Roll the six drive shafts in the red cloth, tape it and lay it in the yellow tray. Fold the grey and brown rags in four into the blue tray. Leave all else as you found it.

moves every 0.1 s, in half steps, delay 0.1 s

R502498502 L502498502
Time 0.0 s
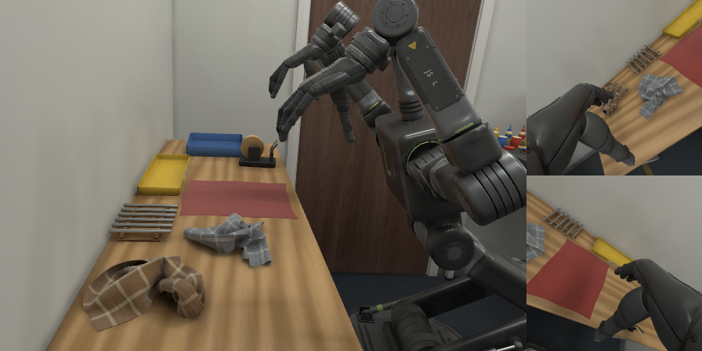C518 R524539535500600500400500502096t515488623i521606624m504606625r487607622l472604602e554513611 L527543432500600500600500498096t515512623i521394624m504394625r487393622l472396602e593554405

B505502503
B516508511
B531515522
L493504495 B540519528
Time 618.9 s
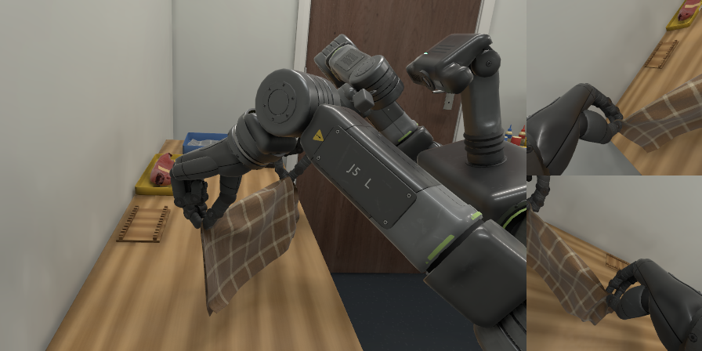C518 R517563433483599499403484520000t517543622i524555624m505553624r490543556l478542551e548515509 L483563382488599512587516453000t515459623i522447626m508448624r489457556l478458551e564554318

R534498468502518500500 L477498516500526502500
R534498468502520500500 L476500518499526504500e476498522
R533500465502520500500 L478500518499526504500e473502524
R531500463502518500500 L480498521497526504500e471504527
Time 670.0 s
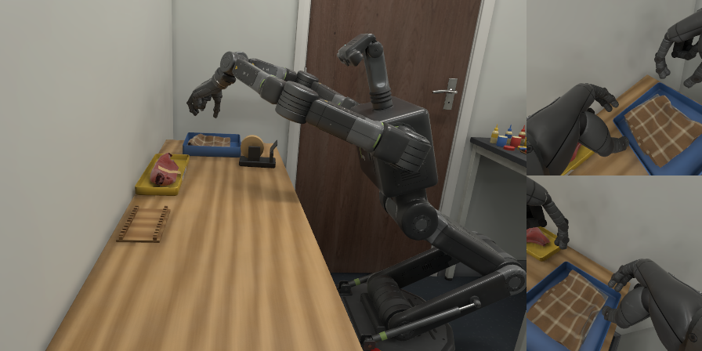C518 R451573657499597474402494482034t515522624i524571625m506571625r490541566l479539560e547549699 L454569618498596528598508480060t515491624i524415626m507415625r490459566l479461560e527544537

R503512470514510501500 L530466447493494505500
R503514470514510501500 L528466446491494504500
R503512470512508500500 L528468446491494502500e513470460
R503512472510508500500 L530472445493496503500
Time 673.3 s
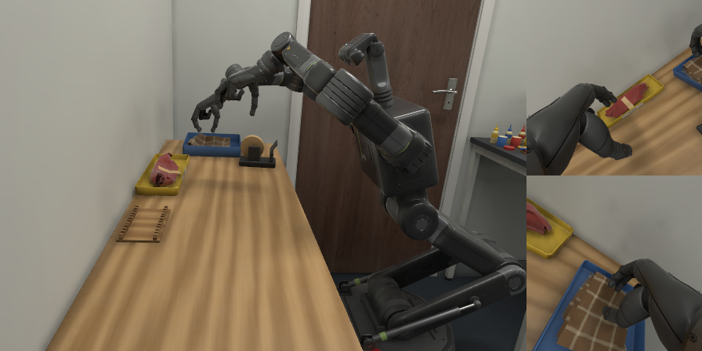C518 R452588633498600500400498502034t515522624i524571625m506571625r490541566l479539560e538541686 L484554557483598510598517496080t515501624i524406626m507406625r490459566l479461560e547532481

R492516499
R492516499
R492518499
R492516499
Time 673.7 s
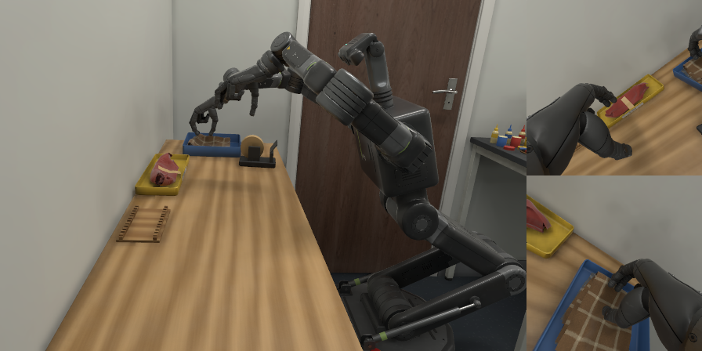C518 R450592633498600500400498502034t515522624i524571625m506571625r490541566l479539560e536543685 L484554557483598510598517496080t515501624i524406626m507406625r490459566l479461560e547532481

R492516497
R494516497
R494516499
R492516499
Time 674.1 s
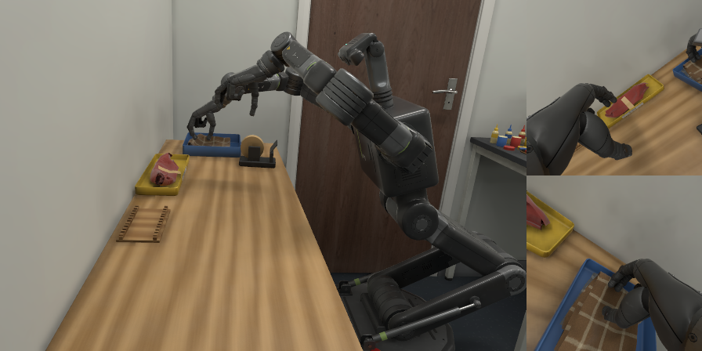C518 R448596633498600499400498502034t515522624i524571625m506571625r490541566l479539560e535545684 L484554557483598510598517496080t515501624i524406626m507406625r490459566l479461560e547532481

R494516499
R496516499
R498514500
R500510500
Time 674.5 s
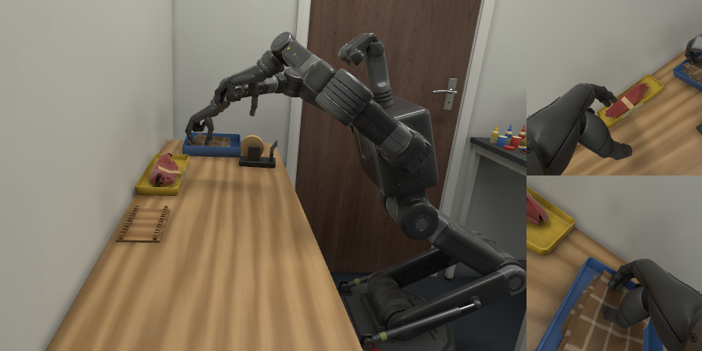C518 R446600633498600500400498502034t515522624i524571625m506571625r490541566l479539560e533546684 L484554557483598510598517496080t515501624i524406626m507406625r490459566l479461560e547532481

R502504498
R502500498
hold
hold
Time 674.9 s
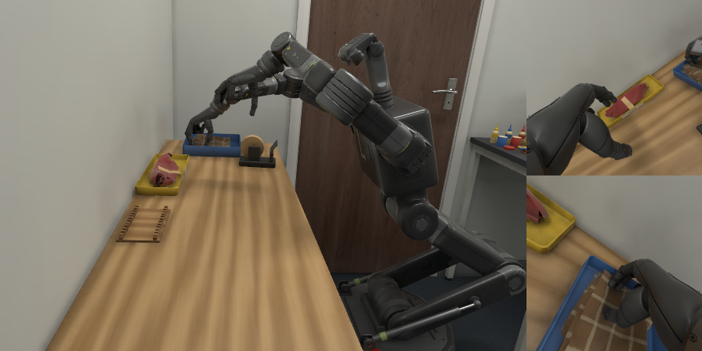C518 R446601633498600500400498502034t515522624i524571625m506571625r490541566l479539560e533547684 L484554557483598510598517496080t515501624i524406626m507406625r490459566l479461560e547532481

hold
R502500500
R502502500
R502504500
R502502498
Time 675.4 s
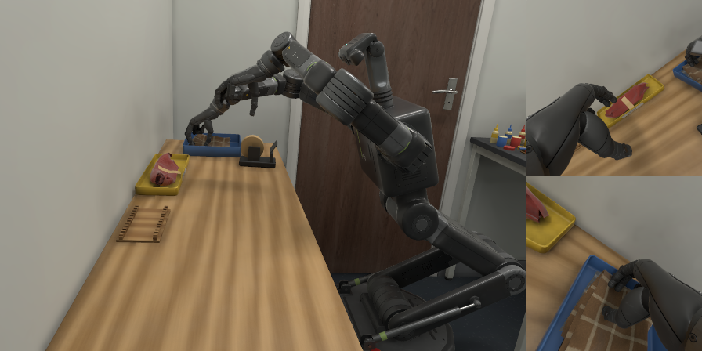C518 R446602633498600500400498502034t515522624i524571625m506571625r490541566l479539560e533547684 L484554557483598510598517496080t515501624i524406626m507406625r490459566l479461560e547532481

R502500498
hold
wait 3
R502490500
R502482500
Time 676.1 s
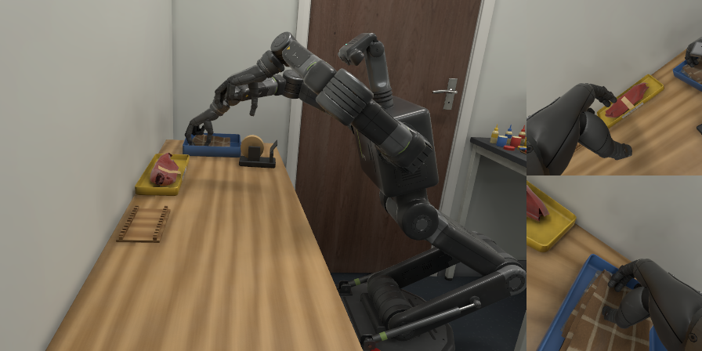C518 R446603633498600500400498502034t515522624i524571625m506571625r490541566l479539560e533548684 L484554557483598510598517496080t515501624i524406626m507406625r490459566l479461560e547532481

R502470500
R502466502
R505464507
R508468514
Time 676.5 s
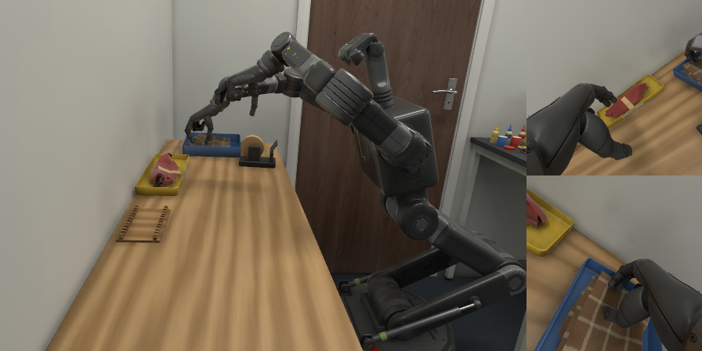C518 R446598633498600499400498502034t515522624i524571625m506571625r490541566l479539560e533546684 L484554557483598510598517496080t515501624i524406626m507406625r490459566l479461560e547532481

R508472522
R509478526
R511480528
R513480529
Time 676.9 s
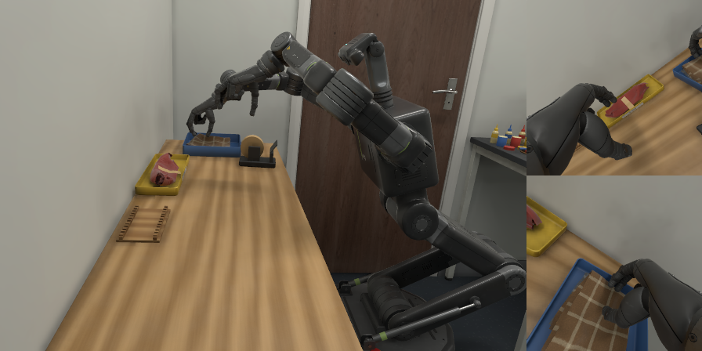C518 R447593637498600499400498502034t515522624i524571625m506571625r490541566l479539560e536545686 L484554557483598510598517496080t515501624i524406626m507406625r490459566l479461560e547532481

R513480531e516490513
R511486530e516494513 Le504494501
R510492532
R512498533
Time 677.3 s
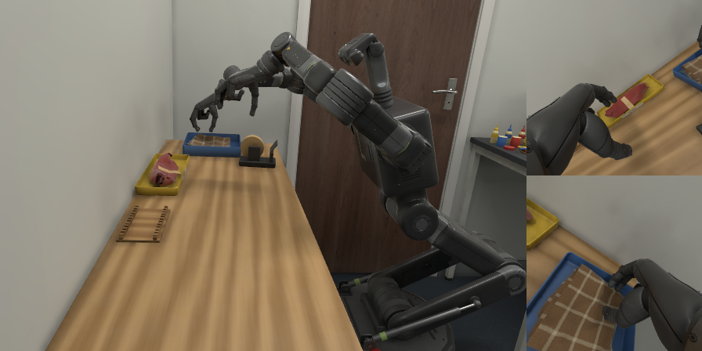C518 R449589644498600499400498502034t515522624i524571625m506571625r490541566l479539560e540544690 L484554557484598510598517496080t515501624i524406626m507406625r490459566l479461560e548531481

R509498526
R507498520
R504498509
hold
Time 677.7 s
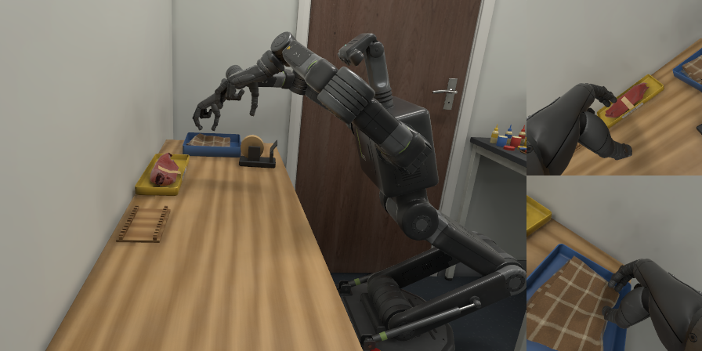C518 R451589650498600499400498502034t515522624i524571625m506571625r490541566l479539560e543545694 L484554557483598510598517496080t515501624i524406626m507406625r490459566l479461560e548531481

hold
R502502498
R500508498
R500514498
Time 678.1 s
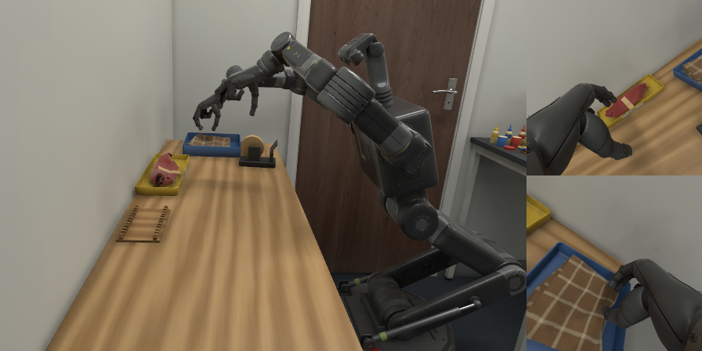C518 R451590650498600499400498502034t515522624i524571625m506571625r490541566l479539560e543545694 L484554557483598510598517496080t515501624i524406626m507406625r490459566l479461560e548531481

R500516498
R498518500
R496518499
R494516499
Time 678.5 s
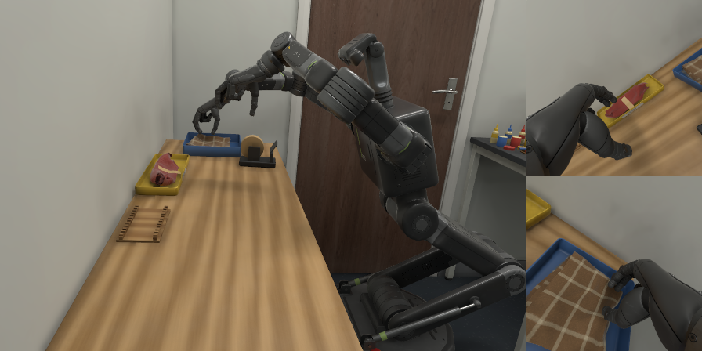C518 R450594650498600500400498502034t515522624i524571625m506571625r490541566l479539560e542547694 L484554557483598510598517496080t515501624i524406626m507406625r490459566l479461560e548531481

R494516497
R494516499
R494516499
R496516497
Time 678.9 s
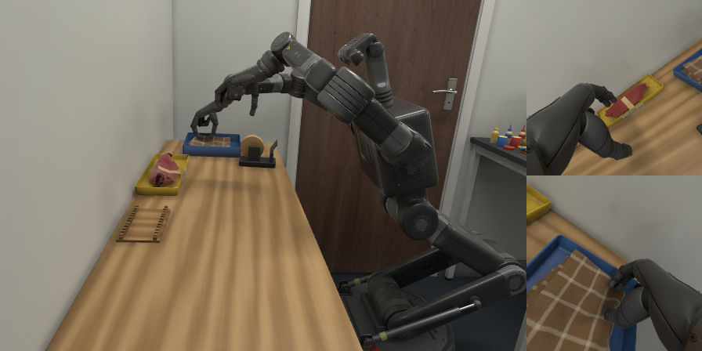C518 R448598650498600500400498502034t515522624i524571625m506571625r490541566l479539560e541548693 L484554557483598510598517496080t515501624i524406626m507406625r490459566l479461560e548531481

R498518498
R500516498
R500512498
hold
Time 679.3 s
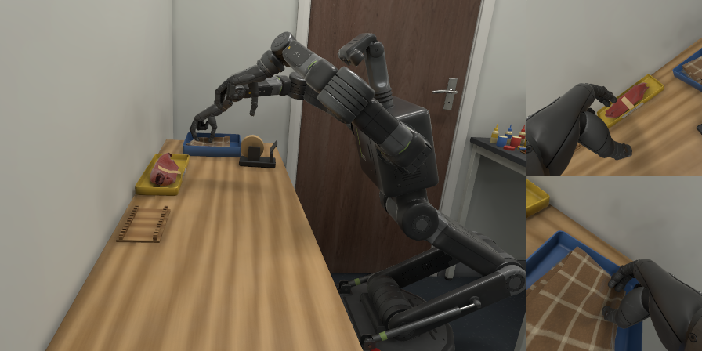C518 R448602650497600499400498502034t515522624i524571625m506571625r490541566l479539560e540550693 L484554557483598510598517496080t515501624i524406626m507406625r490459566l479461560e548531481

R502502498
Ri500501501
Rm500501501
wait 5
R502492498i499499499
R502482498
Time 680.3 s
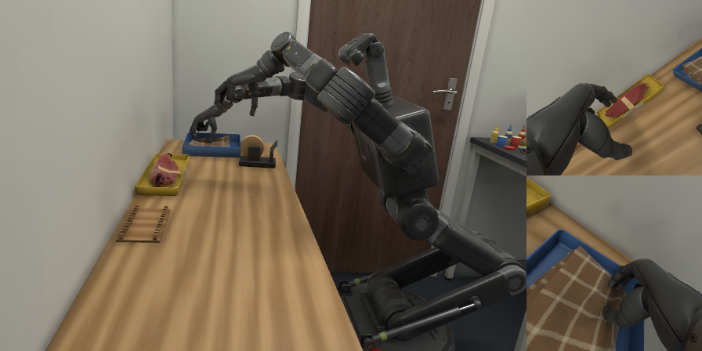C518 R447602650497600500400497502034t515522624i524572626m506571625r490541566l479539560e540550693 L484554557483598510598517496080t515501624i524406626m507406625r490459566l479461560e548531481

R502470498
R502458500
R504454501i501501500
R506456501500498502500
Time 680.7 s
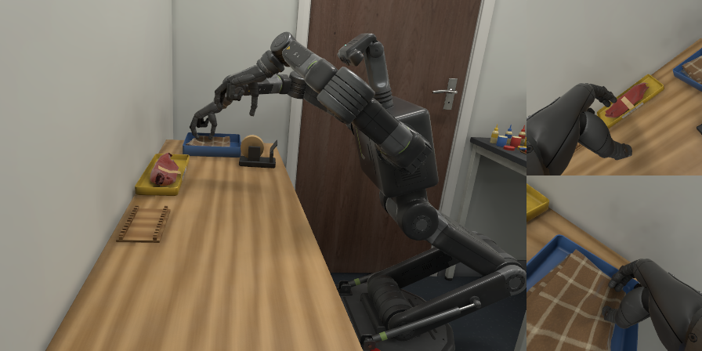C518 R447597650498600500400498502034t515522624i523571625m506572626r490541566l479539560e540549693 L484554557483598510598517496080t515501624i524406626m507406625r490459566l479461560e548531481

R509458504
R513458508498496502500e513488506
R513458508497496504500e515484507
R512458510497496504500e515490509
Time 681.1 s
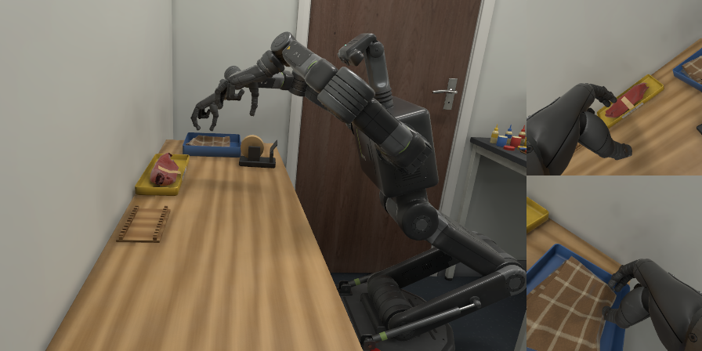C518 R449589651497600499400497500034t515522624i524572625m506572626r490541566l479539560e542546694 L484554557483598510598517496080t515501624i524406626m507406625r490459566l479461560e548531481

R513456508497496504500
R515462509498496502500
R513460508496496501500
R513460508
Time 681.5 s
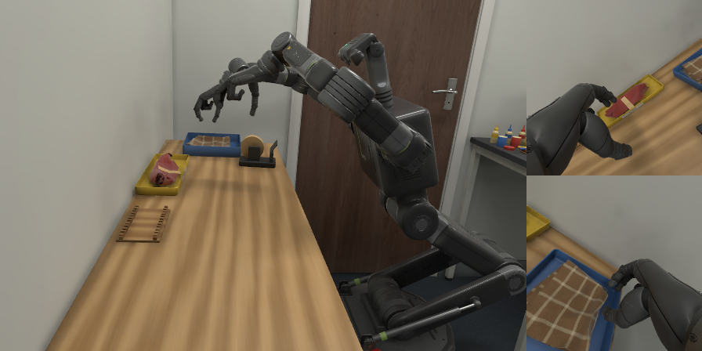C518 R451581653494600497400494497034t515522624i524572625m506572626r490541566l479539560e546544696 L484554557483598510598517496080t515501624i524406626m507406625r490459566l479461560e548531481

R511466506498498502500
R508474503
R504486501500498502500
R502494498
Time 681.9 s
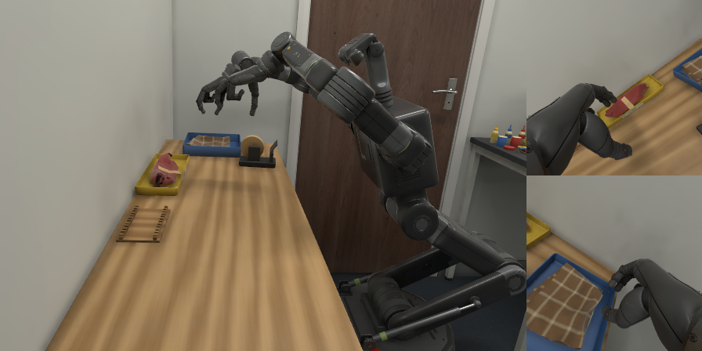C518 R453574655493600494400493496034t515522624i524572625m506572626r490541566l479539560e548544697 L484554557483598510598517496080t515501624i524406626m507406625r490459566l479461560e548531481

hold
hold
R509492498t500494500i500506500m500506499
R513484494500500502500t500488500i500511500m500511499
R520474491499498504500t500483500i500516500m500516499
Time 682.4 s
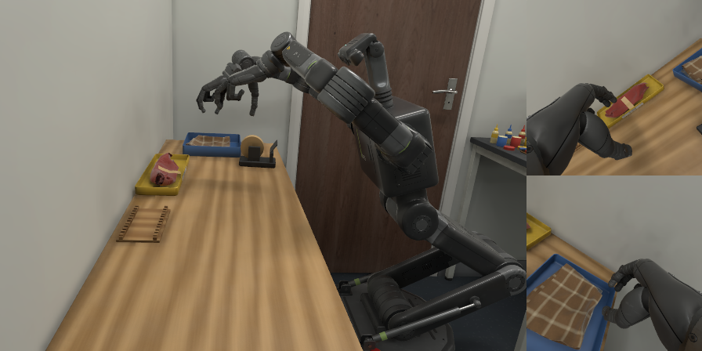C518 R453574655493600494400493495036t515521624i524573625m506573626r490541566l479539560e548543698 L484554557483598510598517496080t515501624i524406626m507406625r490459566l479461560e548531481

R526468489499498504500t500482500i500517500m500517500
R531464487497498506500i500512500
R533462486497498506500
R535462486499498506500
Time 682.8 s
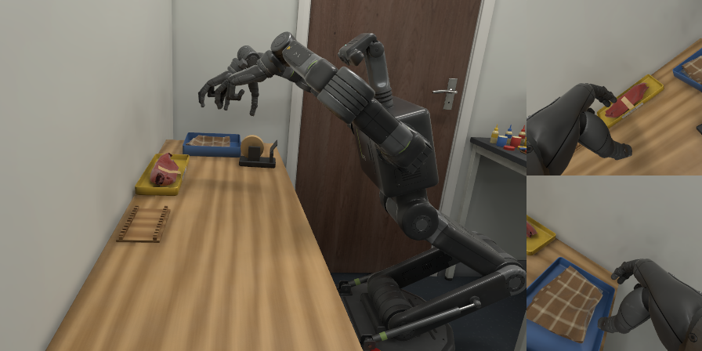C518 R458568653490599493401490494075t515502624i524592625m506592625r490541566l479539560e551543700 L484554557483598510598517496080t515501624i524406626m507406625r490459566l479461560e548531481

R535464486499498504500m500501500
R539468487499498504500
R543474488e523492510
R545478488498500502500
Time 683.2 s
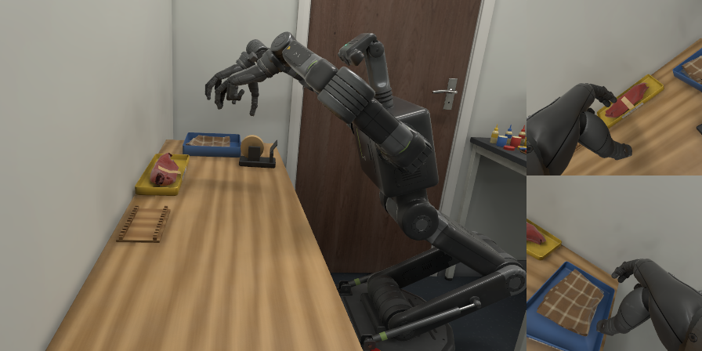C518 R465561650487599492401486493080t515499624i524594625m506594625r490541566l479539560e555542702 L484554557483598510598517496080t515501624i524406626m507406625r490459566l479461560e548531481

R545478490498500502500
R545480490
R545480488500500502500e510510510
R545480488e508512510
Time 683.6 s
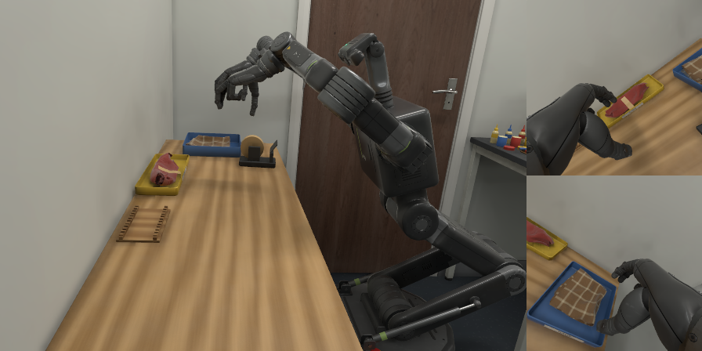C518 R474557648485598491401485493080t515499624i524594625m506594625r490541566l479539560e560541705 L484554557483598510598517496080t515501624i524406626m507406625r490459566l479461560e548531481

R545480488e508512510
R545478488500500502500e507510507
R541480489
R532486492
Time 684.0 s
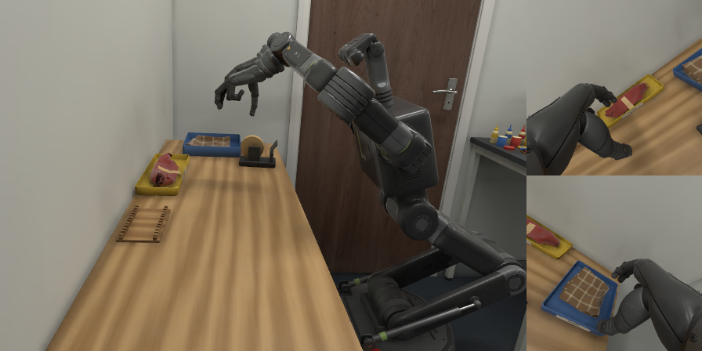C518 R483553646484598491402483493080t515499624i524594625m506594625r490541566l479539560e562544707 L484554557484598510598517496080t515501624i524406626m507406625r490459566l479461560e548531481

R523490494498500500500
hold
hold
R502496498
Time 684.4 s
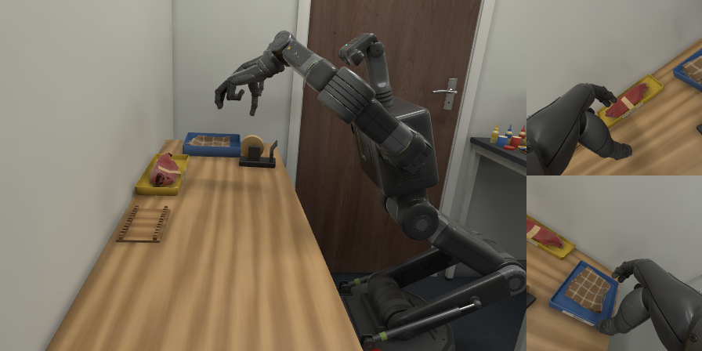C518 R488552645483598490402483493080t515499624i524594625m506594625r490541566l479539560e564544708 L484554557483598510598517496080t515501624i524406626m507406625r490459566l479461560e548531481

hold
hold
hold
hold
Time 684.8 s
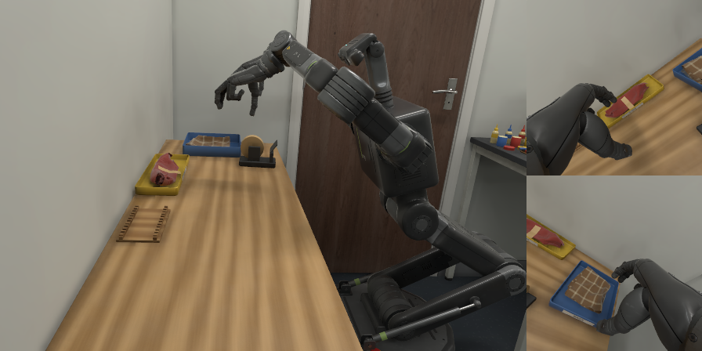C518 R488551645483598490402483493080t515499624i524594625m506594625r490541566l479539560e564544708 L484554557483598510598517496080t515501624i524406626m507406625r490459566l479461560e548531481

hold
hold
hold
hold
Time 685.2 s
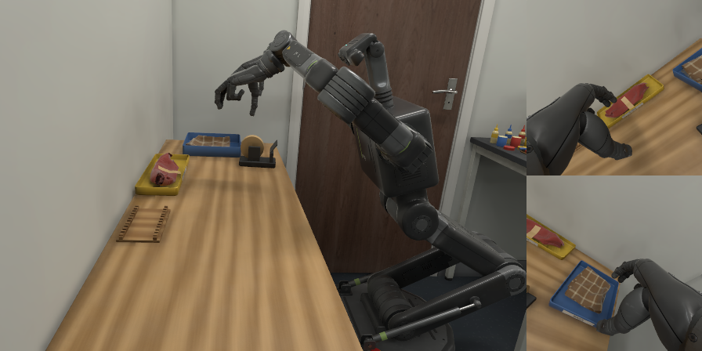C518 R488551645483598490402483493080t515499624i524594625m506594625r490541566l479539560e564544708 L484554557483598510598517496080t515501624i524406626m507406625r490459566l479461560e548531481

done
